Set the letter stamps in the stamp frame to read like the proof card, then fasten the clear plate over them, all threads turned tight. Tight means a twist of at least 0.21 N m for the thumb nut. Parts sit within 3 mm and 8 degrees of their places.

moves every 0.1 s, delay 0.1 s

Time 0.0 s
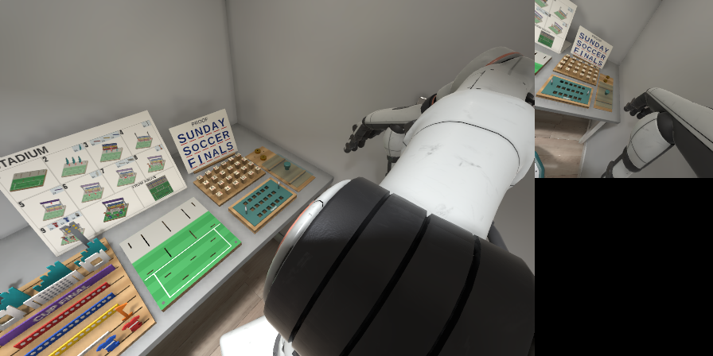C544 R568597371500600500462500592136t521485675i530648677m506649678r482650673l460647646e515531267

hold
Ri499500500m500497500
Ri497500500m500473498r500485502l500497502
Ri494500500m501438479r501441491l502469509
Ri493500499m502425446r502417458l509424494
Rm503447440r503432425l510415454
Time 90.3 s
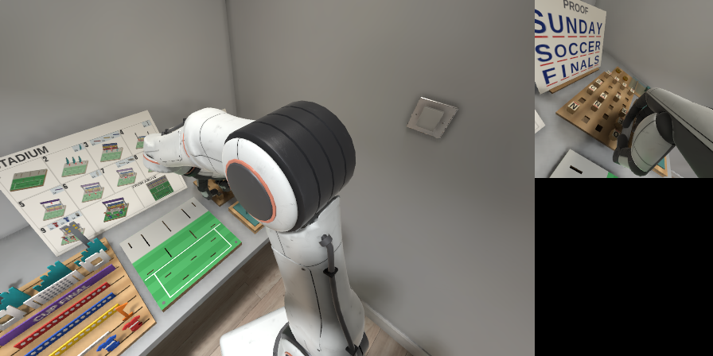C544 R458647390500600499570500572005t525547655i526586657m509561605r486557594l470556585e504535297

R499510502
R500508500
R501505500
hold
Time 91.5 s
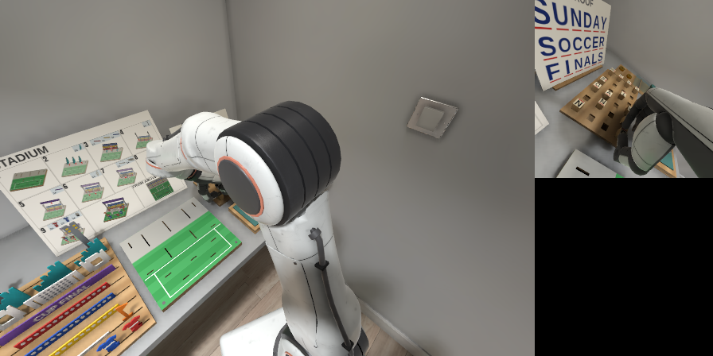C544 R458650390500600500570500572001t524549655i526583656m509561605r486557593l470556584e503536299

R501498500m500500495r500500496l501501496
R501495500m500500495r500500496l501501496
R501487500500501500500r500500496
R502479499500503500500m500500496r500501496l500501497
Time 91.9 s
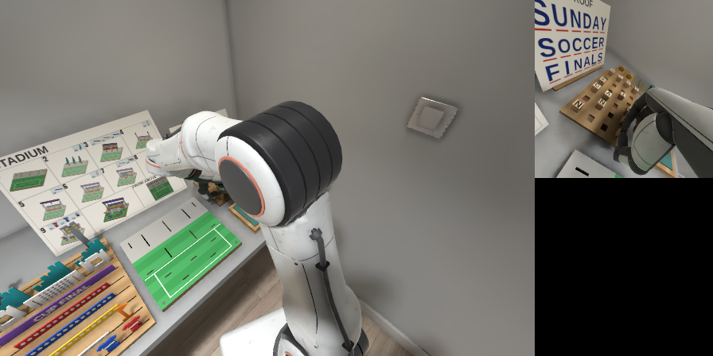C544 R458648390500600500570500571001t525550655i526583656m509562597r486557587l470557578e503535298

R504474498500509500500m500500496r500501496l500501497
R508474498500515500500
R511479497500518500500m500500496r499501496l500501497
R513485495500518500500
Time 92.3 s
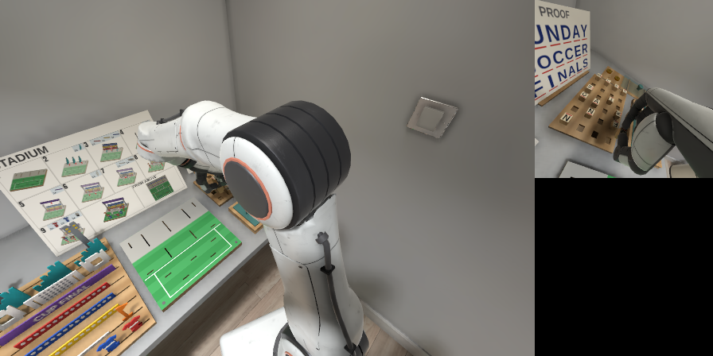C544 R461638389499600500583501556001t525550655i526583656m509562593r486558582l470558574e504535298

R514489495500519499500m500501497r499502498l500501498
R515491495499519499500
R516494495499518499500m500502498r500502499
R517496495500518499500
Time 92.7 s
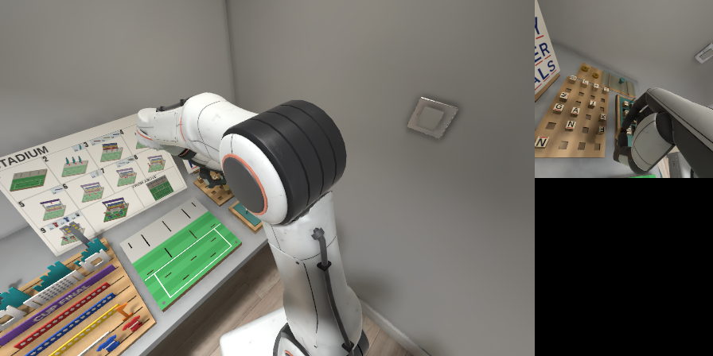C544 R467634387499600500595501531002t525550655i526583656m509563589r486560580l469559573e504535300

R517498494500519500500
R517498494499519500500
R517499494499518499500
R517500494499518499500
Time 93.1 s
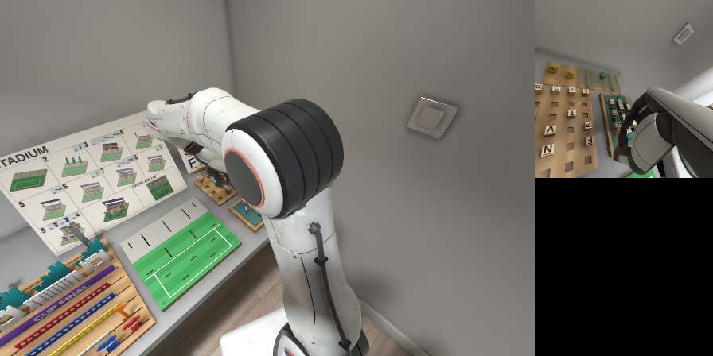C544 R473633385499600500600501507002t525550655i526583656m509564589r486560580l469559572e504536301

R518500494499518500500
R518500495500518500500
R517500494500519499500
R516501494499519499500
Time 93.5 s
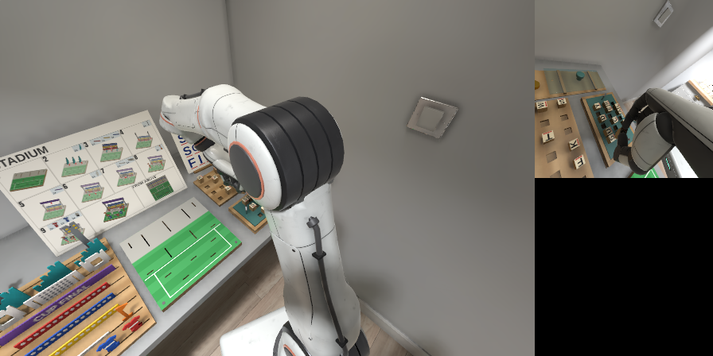C544 R480633383499600500598501480002t525550655i526583656m509564589r486560580l469559572e505537304

R516502494499518500500
R516503494500518500500
R515503494500518500500
R515504495499518500500
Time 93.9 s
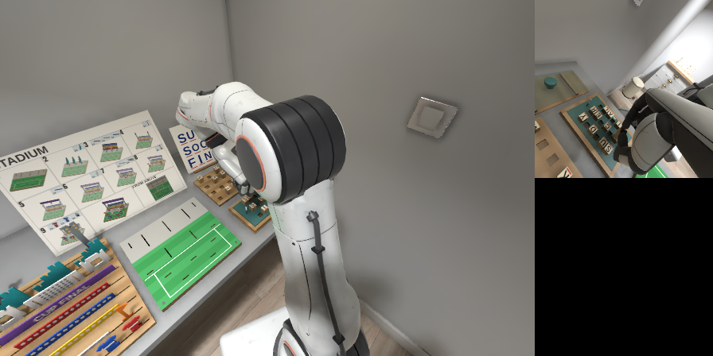C544 R488635380499600501587501450002t525550655i526583656m509564589r486560580l469559572e507537307

R513506496499518500500
R511509497500517500500
R507510497500513500500
R503510498499508500500
